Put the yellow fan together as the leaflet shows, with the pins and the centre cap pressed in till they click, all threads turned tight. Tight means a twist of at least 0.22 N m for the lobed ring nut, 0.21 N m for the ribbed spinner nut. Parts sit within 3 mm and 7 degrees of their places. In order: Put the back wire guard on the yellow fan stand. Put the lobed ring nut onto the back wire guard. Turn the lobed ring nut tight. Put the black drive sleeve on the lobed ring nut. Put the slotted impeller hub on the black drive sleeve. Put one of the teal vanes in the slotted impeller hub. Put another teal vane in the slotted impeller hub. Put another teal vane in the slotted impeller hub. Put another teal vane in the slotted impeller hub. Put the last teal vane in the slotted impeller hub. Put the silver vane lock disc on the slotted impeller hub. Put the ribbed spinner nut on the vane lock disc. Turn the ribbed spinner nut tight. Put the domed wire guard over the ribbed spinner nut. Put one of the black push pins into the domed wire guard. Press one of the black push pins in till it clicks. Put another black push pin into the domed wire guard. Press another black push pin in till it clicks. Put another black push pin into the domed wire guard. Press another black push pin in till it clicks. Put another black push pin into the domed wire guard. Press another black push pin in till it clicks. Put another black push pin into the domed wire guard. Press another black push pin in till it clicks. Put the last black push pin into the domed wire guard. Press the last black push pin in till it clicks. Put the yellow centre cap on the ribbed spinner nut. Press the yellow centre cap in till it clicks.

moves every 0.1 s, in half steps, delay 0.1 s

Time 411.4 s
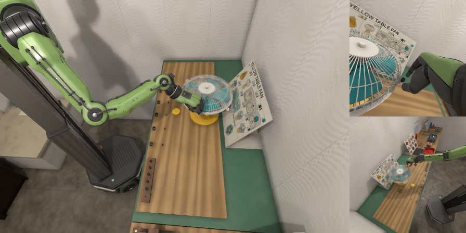C552 R515668388526597497592474471011t515529624i515565625m506544574r490540566e416632360

R492498500493470484500
R492500500493472486500
R492500500495474488500
R494500501496480491500
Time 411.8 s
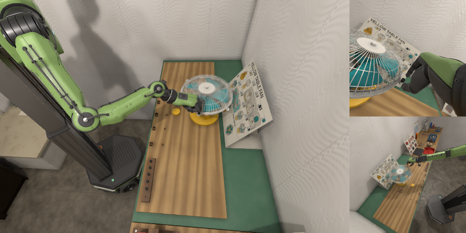C552 R514668388537593499593463493011t515529624i515565625m506544574r490540566e411630351

R498504501497486493500
R500504500499492498500
hold
hold
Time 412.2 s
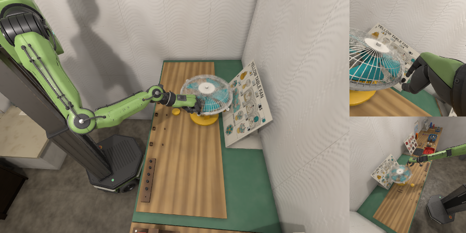C552 R514668388541591501591459502011t515529624i515565625m506544574r490540566e409628347

R498500501500500500500
hold
R498504500500498500500
R496510499500496500500
R496512499500496500500
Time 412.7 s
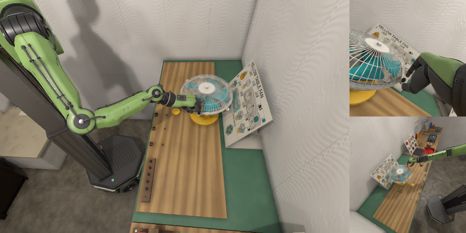C552 R513669388541591501591459502011t515529624i515565625m506544574r490540566e409628347

R498512501500496500500
R498510500
R498508500
R499506498500498500500
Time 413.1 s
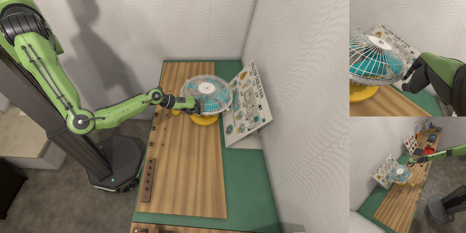C552 R513671388541591502591459505011t515529624i515565625m506544574r490540566e408628347

R499506498
R499508498
Ri499498500
R500506498
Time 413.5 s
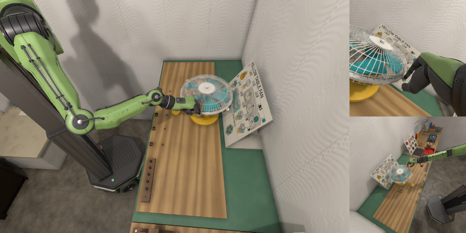C552 R513671388541591503591459506012t515529624i515567626m506544574r490540566e408628347

Ri500496499
Ri500496499
hold
R501510496i500496499
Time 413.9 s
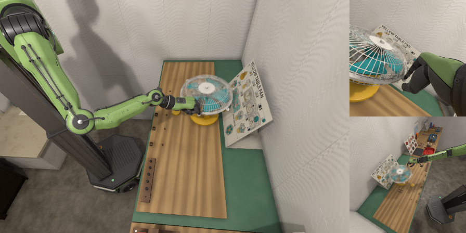C552 R513671388541591503591459506011t515529624i515566626m506544574r490540566e408628347

R501514494
R499518494i500495499
R497518493500500502500
R497518493
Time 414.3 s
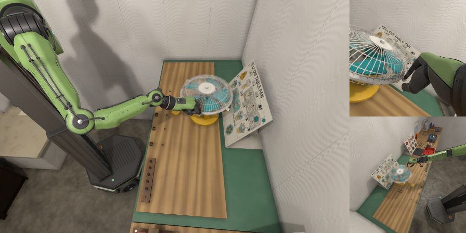C552 R513672388542591503591458506012t515529624i515567626m506544574r490540566e408628347

Ri501493499
hold
Ri501492499
Ri501491498
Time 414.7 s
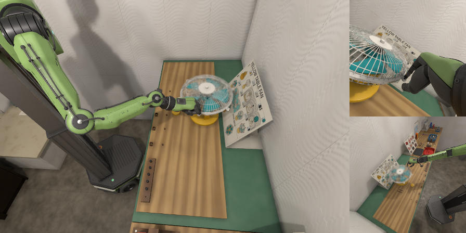C552 R513672388542591504591458506012t515529624i515568626m506544574r490540566e408628347

Ri501490498
R496522493497500503500
R492526490497498503500i501489498
R490526489
R492526492i502488497
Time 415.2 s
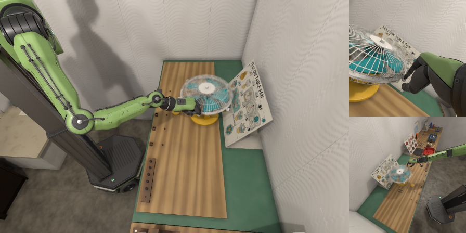C552 R513672387542590504590457508012t515529624i514568626m506544574r490540566e408628346

Ri502486497
hold
Ri502485496
R493526496i502484496
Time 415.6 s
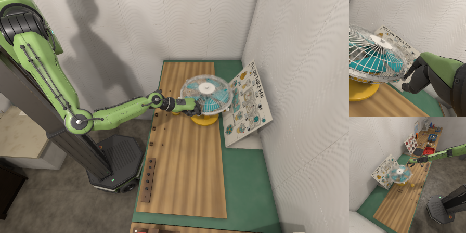C552 R513672387543590504590457508013t515529624i514569626m506544574r490540566e408628346

R490526498i502483496
R490526500499500506500i503483496
Ri503482495
hold
Ri503481495
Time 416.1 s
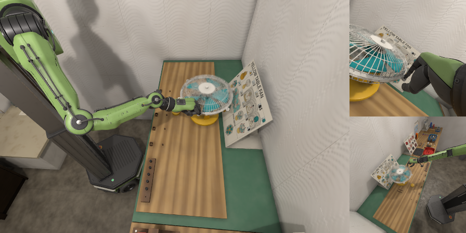C552 R513672387543590504590457509013t515529624i514569626m506544574r490540566e408628346

Ri503480494
hold
Ri503479494
hold
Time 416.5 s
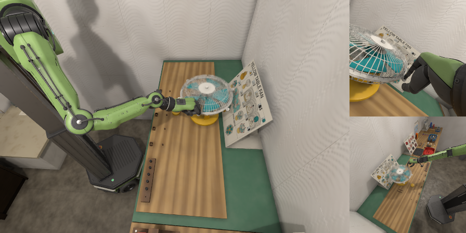C552 R513672388543590504590457509012t515529624i515568626m506544574r490540566e408628346

R488526497499502506500i503479494
R490522498
R492514498499504506500i504478493
R494512499499506506500
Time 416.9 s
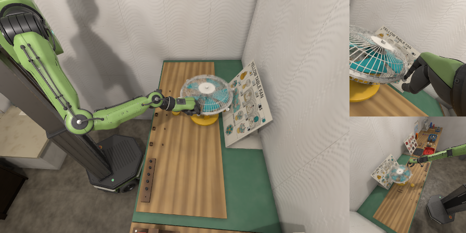C552 R513672388543590504590457509011t515529624i515565625m506544574r490540566e408628346

R495508503i502490496
R499498506i498512504
Ri497517506
Ri497516505
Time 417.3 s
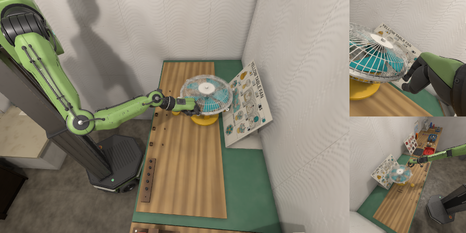C552 R513673388541591503591459506002t515529624i518548620m506544574r490540566e408629347

Ri498509502
Ri498508502
R497498497i499508502
R492494498i499509502
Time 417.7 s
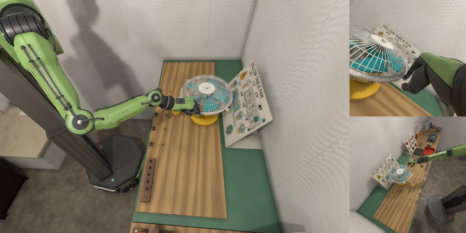C552 R512673388541591502591459506008t515529624i516560624m506544574r490540566e407629347

R496490501
R504486501500502500500i499506501
R508484500500506500500i500499500
R512482503500508500500i500497499
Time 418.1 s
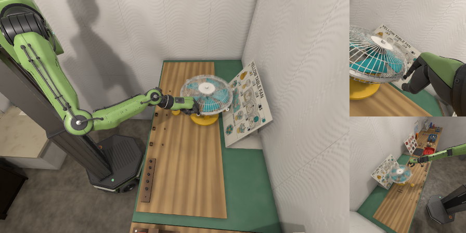C552 R511671388541591502591459506013t515529624i515568626m506544574r490540566e408627345

R510488502i500496499
hold
hold
hold
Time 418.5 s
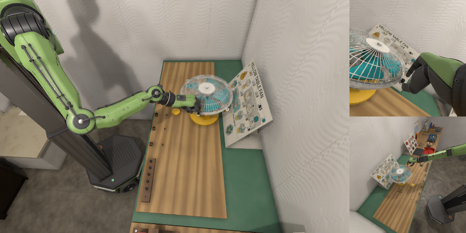C552 R513668388541591501591459503011t515529624i515565625m506544574r490540566e409627346

R500510500502498500500
R502518500
R502520500500496500500
R500516500500496500500
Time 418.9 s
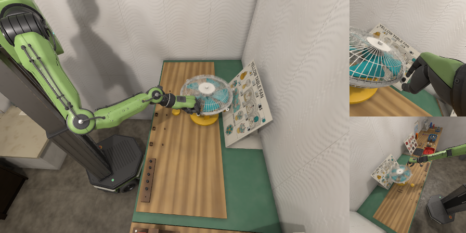C552 R513670388541591502591459503011t515529624i515565625m506544574r490540566e409628347

R498514500
R497510497500498500500
R495512495500498500500
R495516495500498500500
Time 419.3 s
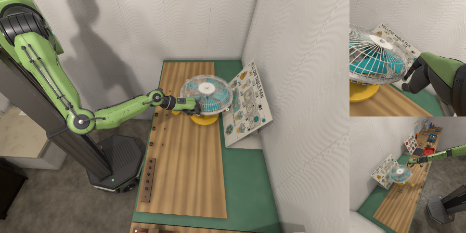C552 R513672388541591503591459505012t515529624i515566625m506544574r490540566e408629347

R497514495500498502500i500497500
Ri501495499
Ri501494499
Ri501494499
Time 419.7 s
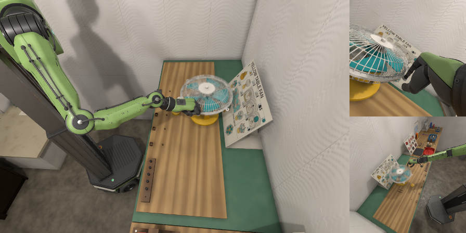C552 R513673388541591504591458507013t515529624i515568626m506544574r490540566e408628347

R497510497i500493499
hold
R495516495i501493499
R494524492500498502500i501492499
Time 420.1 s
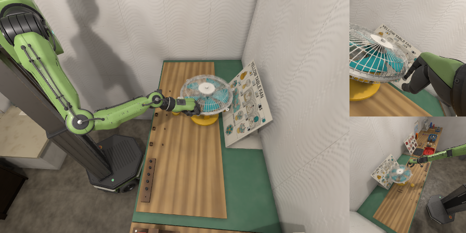C552 R513673388541591504591458507012t515529624i515567626m506544574r490540566e408628347

R490530489500496502500
R489536487i501491498
R491536488497500505500i501489498
Ri502486497
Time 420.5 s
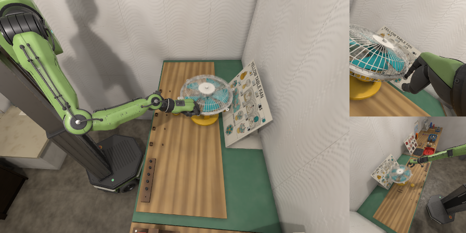C552 R512674388543590506590457509014t515529624i514570626m506544574r490540566e407628346

Ri502485497
Ri502484497
Ri502483497
Ri502482496
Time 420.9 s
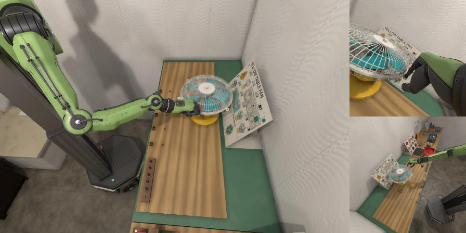C552 R512674387543590505590457510014t515529624i515570626m506544574r490540566e407628346

Ri502481496
hold
Ri503480495
R494532490i503479495
R499524494499506506500
R505514497498510508500i503479494
R504506499499510506500i503480494
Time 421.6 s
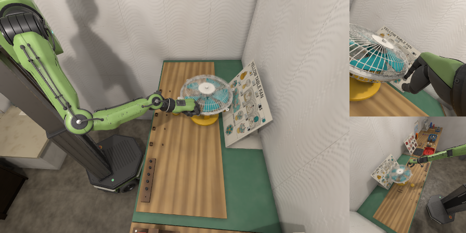C552 R513673388543590505590457509011t515529624i515565626m506544574r490540566e407628346

R502500500499508506500
R498490500499508504500i502486495
R494484501500506502500i502489496
R492480500500506500500i501492497
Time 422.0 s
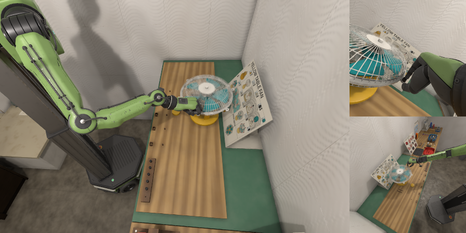C552 R515672388541591502591459504007t515529624i516557624m506544574r490540566e409629348

R496482501i499507502
R500490502500502500500i498514504
Ri498514504
hold
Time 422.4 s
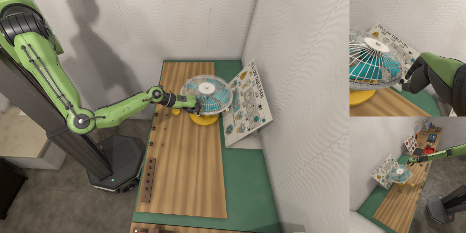C552 R514669388541591501591459502007t515529624i516558624m506544574r490540566e409628347

Ri499504501
R497502497i499502500
R491512486496496501500
R484526472492490500500
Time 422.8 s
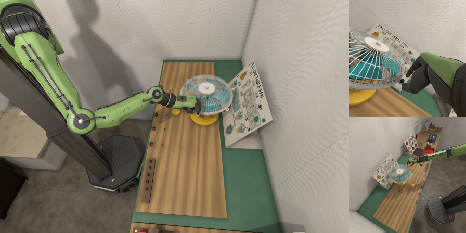C552 R514669387541591501591459502010t515529624i515564625m506544574r490540566e409627347

R474540453489484502500
R463548438487480503500
R455552430486476505500
R449554428488476507500
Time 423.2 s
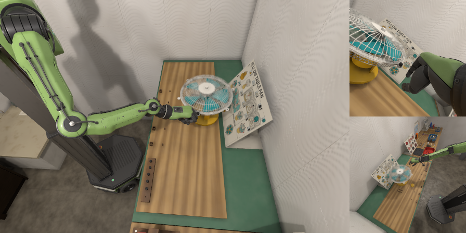C552 R508678376539592498591462517011t515529624i515564625m506544574r490540566e405622339

R448552426490476508500
R446550425491478510500
R444546425493480511500
R442542423497482512500
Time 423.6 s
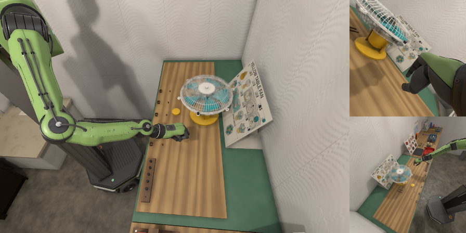C552 R496689360534594497588469535011t515529624i515564625m506544574r490540566e401613330

R438538422499484512500
R436536425499486512500
R436532425501490513500
R436528425501492513500
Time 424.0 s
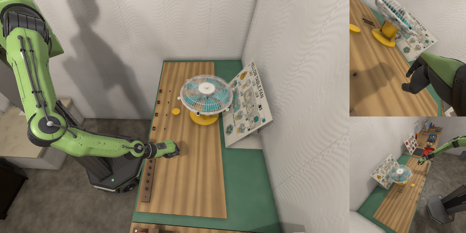C552 R483697344526597500586477546011t515529624i515564625m506544574r490540566e399607325

R432526424503496513500
R429526426504498511500
R429524426504502511500
R429520428504504509500
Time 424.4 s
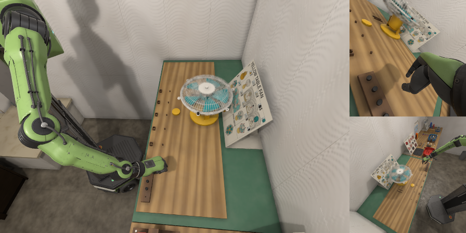C552 R469703328517598503586483548011t515529624i515564625m506544574r490540566e395606323

R433520435504506507500
R440520443503508507500
R454514458501508504500
R471510475
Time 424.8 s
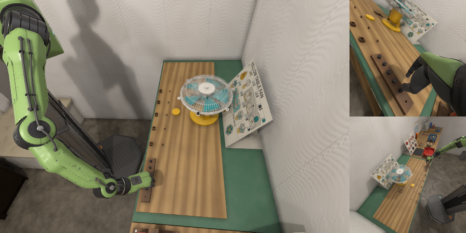C552 R455707314512599505589487543011t515529624i515564625m506544574r490540566e390608323

R488506491500502502500
R496502499
hold
R500500500500500500500
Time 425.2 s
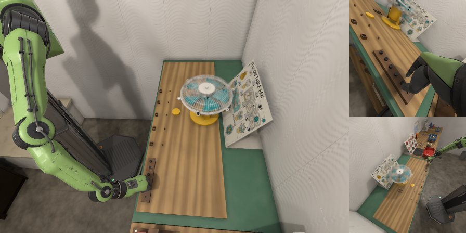C552 R452708312511599505590488542011t515529624i515564625m506544574r490540566e388609323

R500500500
R500502500500502500500
R502508500500506500500
R504514501500512500500
R504520501500516500500
R504524501500518500500
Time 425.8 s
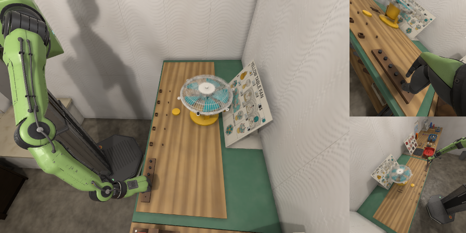C552 R453710312511599505592488537011t515529624i515564625m506544574r490540566e388611324

R501524502500514500500
R500518502500510500500
R500510500500506500500
hold
